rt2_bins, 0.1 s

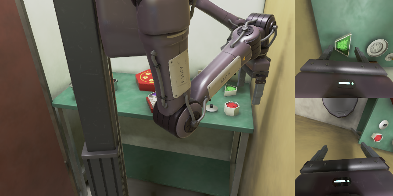R 376 24 248, 0 0 -100, 0 100 0, 110. L 486 441 66, 0 0 -100, -92 40 0, 72. Base. Camera 37 -652 642, 2 87 -50, 100 -5 -5

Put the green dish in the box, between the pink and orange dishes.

0 128 128 128 128 128 128 0 129 128 127 128 128 128 88 128 128 128
